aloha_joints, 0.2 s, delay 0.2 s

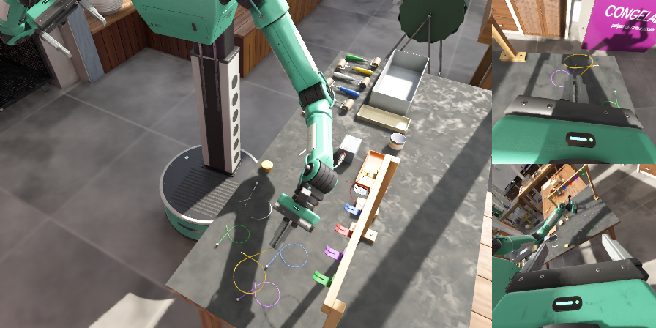R joints 60 40 -40 124 -83 66 13, 486 -38 518, 10 88 -47, 89 -29 -35, 110. L joints 2 37 13 84 -109 49 -44, 627 544 132, 80 -26 -55, -30 -95 1, 6. Torso joints 782. Camera 1097 653 945, -63 -26 -73, -39 92 0
[0.042, 0.647, 0.235, 1.471, -1.897, 0.862, -0.765, 0.05, 1.048, 0.700, -0.690, 2.156, -1.447, 1.147, 0.224, 1.00, 0.782]

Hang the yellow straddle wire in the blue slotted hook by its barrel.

[0.050, 0.717, 0.223, 1.594, -1.977, 0.985, -0.611, 0.00, 1.049, 0.699, -0.690, 2.156, -1.447, 1.147, 0.224, 1.00, 0.781]
